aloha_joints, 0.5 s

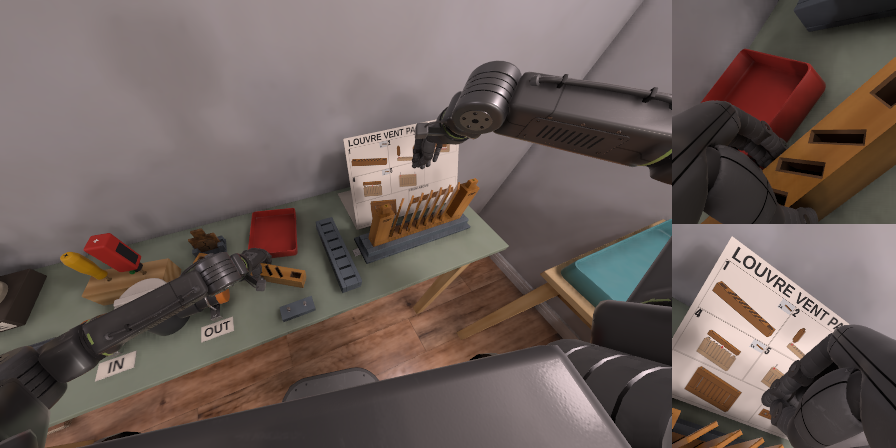R joints 118 67 -111 118 72 -70 60, 510 -275 1111, -4 0 -100, 100 -9 -4, 0, tips 13 40 99, 20 45 106, 3 38 104, -10 42 102, -23 44 92. L joints 35 50 -68 115 23 -57 49, 454 141 832, 0 -1 -100, -94 35 0, 33, tips 13 -15 105, 18 -61 106, 3 -61 106, -10 -61 102, -23 -64 92. Torso joints 769. Base. Head -10 52. Camera 127 -14 1432, 61 -11 -79, -18 -98 0
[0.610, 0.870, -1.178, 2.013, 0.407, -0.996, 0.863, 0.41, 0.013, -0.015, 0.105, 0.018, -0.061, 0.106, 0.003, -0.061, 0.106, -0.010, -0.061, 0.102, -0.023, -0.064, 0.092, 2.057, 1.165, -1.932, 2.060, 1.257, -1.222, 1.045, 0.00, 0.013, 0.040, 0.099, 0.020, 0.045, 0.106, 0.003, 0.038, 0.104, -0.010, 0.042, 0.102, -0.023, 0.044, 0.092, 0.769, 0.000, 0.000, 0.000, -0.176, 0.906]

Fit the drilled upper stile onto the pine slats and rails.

[0.633, 0.886, -1.164, 2.060, 0.441, -1.039, 0.860, 0.18, 0.019, -0.062, 0.081, 0.016, -0.034, 0.095, 0.004, -0.047, 0.101, -0.011, -0.053, 0.101, -0.023, -0.057, 0.091, 2.058, 1.166, -1.932, 2.062, 1.257, -1.222, 1.045, 0.00, 0.011, 0.036, 0.100, 0.019, 0.045, 0.107, 0.003, 0.040, 0.105, -0.010, 0.042, 0.102, -0.023, 0.044, 0.092, 0.769, 0.000, 0.000, 0.000, -0.176, 0.906]
